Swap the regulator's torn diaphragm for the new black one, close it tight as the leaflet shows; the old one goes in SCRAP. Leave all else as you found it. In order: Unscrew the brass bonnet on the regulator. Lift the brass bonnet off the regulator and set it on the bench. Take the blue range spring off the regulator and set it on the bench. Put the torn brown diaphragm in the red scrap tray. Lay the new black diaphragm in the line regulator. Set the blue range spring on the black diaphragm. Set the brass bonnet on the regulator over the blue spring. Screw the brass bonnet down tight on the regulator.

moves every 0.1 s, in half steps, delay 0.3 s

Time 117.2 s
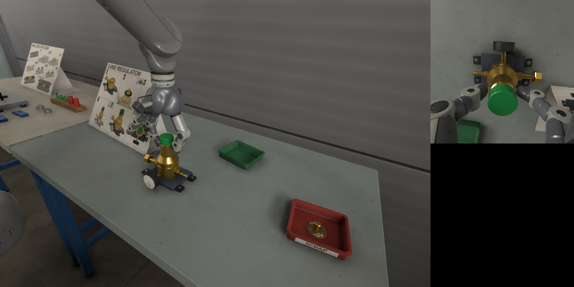C529 R467583393500600500416500554046t500464676i530625656m500533678r470625657e423461321

R500498500500506500500t500505499i500499501m500492498r500499501
R500500500500524500500t500516495i500495504m500473491r500495504
R500500500500546500500t500527489i500493506m500457480r500493506e498500501
R500500500500572500500t500530487i500493506m500453476r500493506
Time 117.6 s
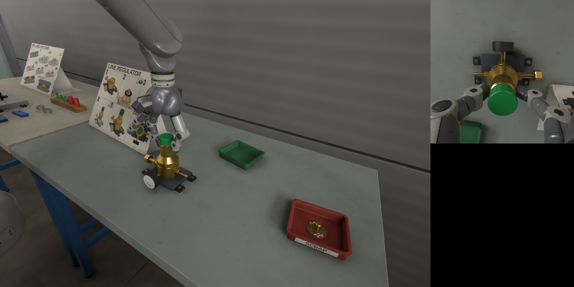C529 R467583393500600500417500556040t500468676i530625657m500531678r470625657e423461321

R500498500500592500500t500532487i500492506m500453476r500492506
R500498500500598500500i500492506r500492506
R500498500500600500500i500492506r500492506
R500498500498600499500i500492505r500492505
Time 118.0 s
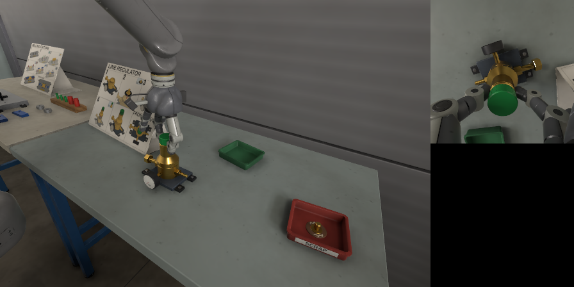C529 R467583393500600500441500580036t500470675i530619662m500529678r470619662e422461322

R502498501498600499500i500492505r500492505
R502498499500600500500i500492505
R502498499501600498500i500492505r500493504e493498504
R502498499498600499500
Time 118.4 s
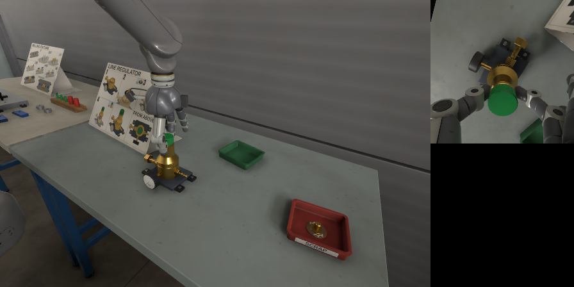C529 R466583393500600500522500598035t500470675i530609669m500529677r470608670e419460325

R502498499500602500500
R502498499500600500500i500499500r500496502
R501498498500600500500
R502498499500600500500
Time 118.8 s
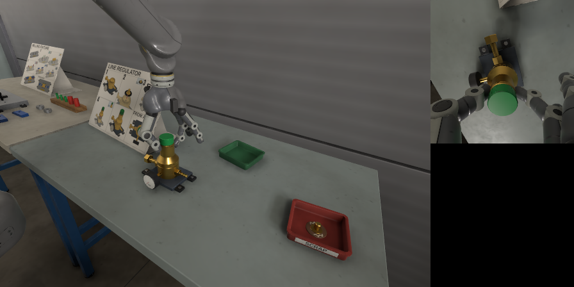C529 R466583393500600500584500555035t500470675i530600675m500529677r470601674e417460327

R501498498500600500500i500498501r500498501
R501498498499600502500
R501498496499600502500i500496501
R501498496500600500500
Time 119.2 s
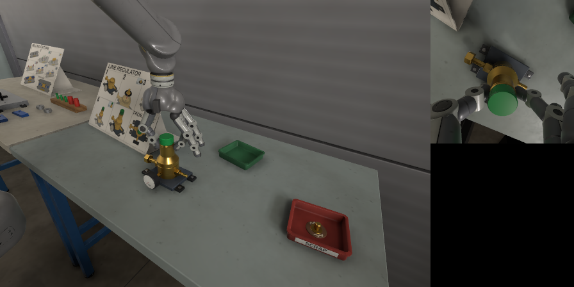C529 R466583393500600500600500490035t500470675i530599674m500529677r470598675e414460329

R501498498500600500500e497500503
R501498498500594500500i500499501r500499500
R501498498500572500500
R501498498500548500500
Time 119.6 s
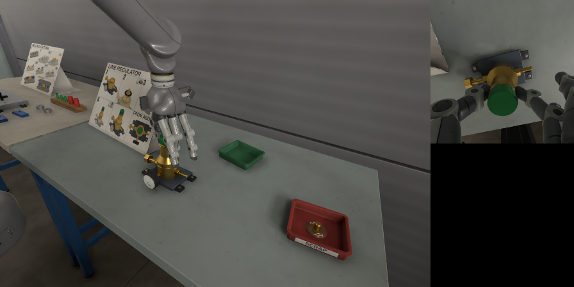C529 R467583393500600500565500424035t500470675i530595676m500528677r470597676e412459331

R501498498500538500500i500499500r500498500
R501498498500538500500
R501498498500538500500
R501498498500538500500
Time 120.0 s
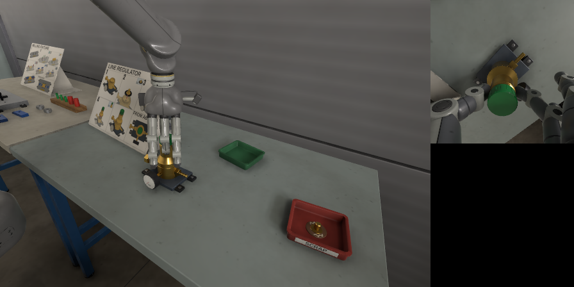C529 R467583393500600500511500401035t500470675i530595677m500529677r470596676e411459332

R501498498500540500500
R500500500500494500500
hold
hold
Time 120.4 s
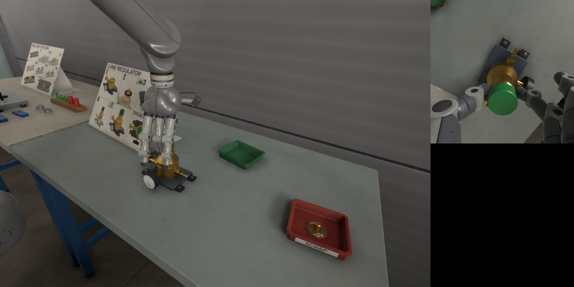C529 R467583393501600500484500401036t500470675i530594676m500529678r470594676e410459333

hold
hold
R500500500500512500500
R500500500502522501500
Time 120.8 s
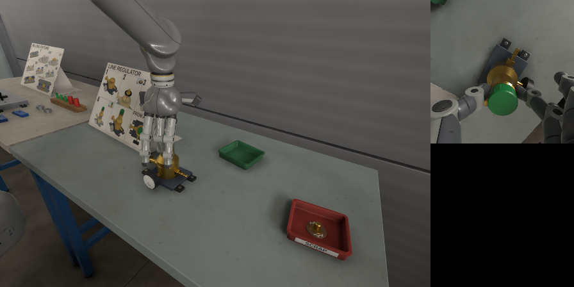C529 R467583393500600500490500400036t500470675i530594676m500529677r470594676e410459333

R501500498502526501500
R501500498500526500500
R500500500500520500500
hold
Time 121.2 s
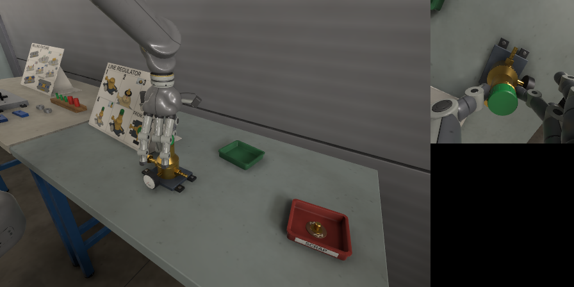C529 R467583393500600500481500402036t500470675i530594676m500529677r470594676e410459333

hold
R500500500500500500500
hold
hold
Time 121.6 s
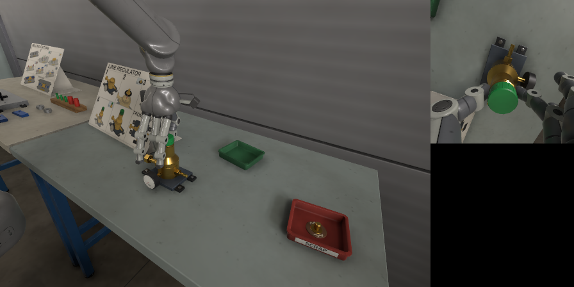C529 R466583393500600500472500404036t500470675i530594676m500529677r470594676e410459334

hold
R504500499t500527490m500459482
R505500497t500512497m500482495
Rt500499500m500500501
R505498497t500498500m500501500
R505490497t500497500m500502500
R504476499t500497499m500503499
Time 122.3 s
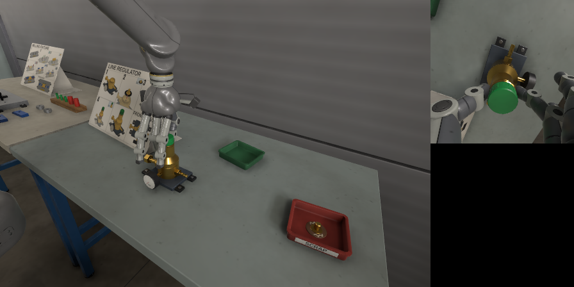C529 R466583393500600500473500404036t500470675i530594676m500529678r470594676e410459334

R502452499t500490500i500513494m500510500r500513494
R498432499500502500500t500481500i500517491m500521499r500517491
R493420494i500517490m500517500r500521488
R486422485500502500500t500488500i500516489r500518488
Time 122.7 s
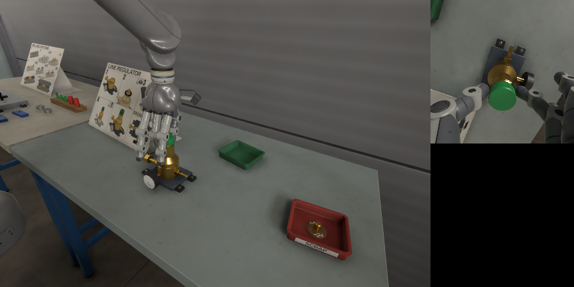C529 R467580393500600500472500404044t500465676i530594676m500533678r470594676e409459333

R475434472i500514490m500503500r500514490
R465450462i500511492r500509493
R470468468i500506495
R481482480r500502498
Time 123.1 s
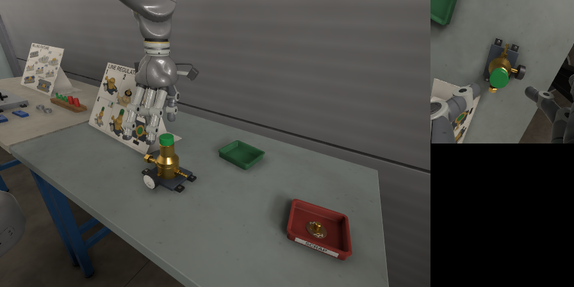C529 R465563391501600501471501404078t500449676i530615664m500550678r470618663e402456326

Ri500501499
R499500498i500503497
Rr500503497
hold
